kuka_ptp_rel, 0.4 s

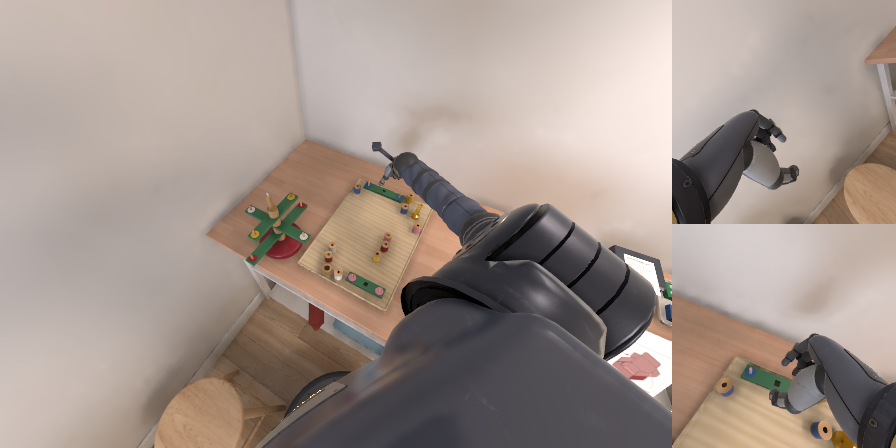R joints 10 44 -1 62 20 -44 71, 529 -637 105, 34 12 -93, 33 -94 0, 26, tips 15 18 124, 15 76 126, 6 44 74, -10 40 66, -21 39 60. L joints 61 109 -110 135 -21 -27 102, 341 405 257, 26 0 -97, -97 0 -26, 26, tips 15 -18 124, 15 -75 126, 7 -44 74, -10 -40 66, -22 -39 60. Torso joints 879. Base. Head -40 54. Camera 106 -47 781, 45 -38 -81, -64 -77 0

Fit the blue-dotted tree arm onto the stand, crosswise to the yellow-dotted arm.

R: PTP_REL {A1 3.95, A2 -2.17, A3 -1.97, A4 -10.74, A5 0.76, A6 7.47, A7 -3.96}
L: PTP_REL {A1 0.04, A2 0.09, A3 -0.08, A4 0.08, A5 -0.13, A6 -0.01, A7 0.06}
